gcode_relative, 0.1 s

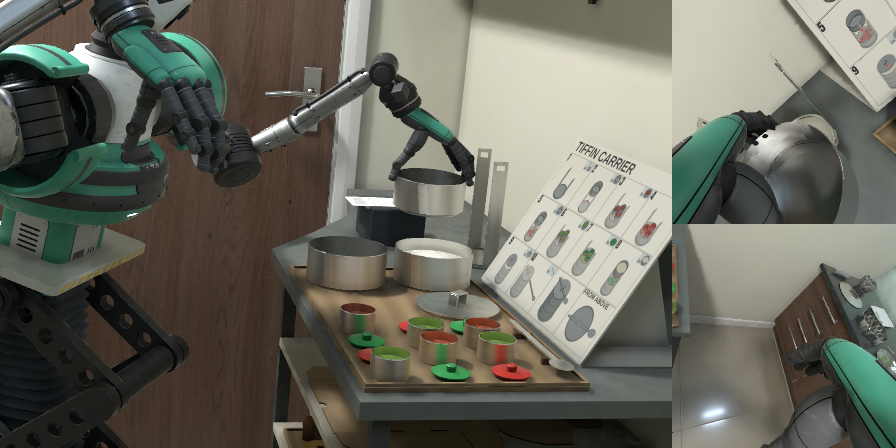R 327 -334 311, -1 0 -100, 98 -18 -1, 96, tips 15 -12 123, 21 106 124, 4 106 125, -13 107 122, -28 104 102. L 448 543 149, 0 0 -100, -93 -37 0, 96, tips 16 23 117, 22 -119 117, 4 -119 119, -12 -115 117, -27 -106 101. Base. Camera 838 -1458 535, -26 94 -23, 95 29 8

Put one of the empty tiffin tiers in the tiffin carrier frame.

T2 G91 G1 X9.8 Y4.7 Z-1.3 A-0.1 B-0.2 C0.0 S96.0
